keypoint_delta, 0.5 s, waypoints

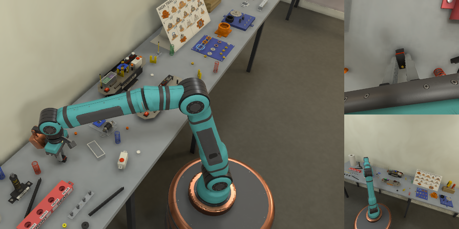R -402 1233 889, 0 100 1, -24 1 -97, 16. Camera 2125, 4 73 68, 100 -6 0

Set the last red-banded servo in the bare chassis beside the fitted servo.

R522440527502500492499500505
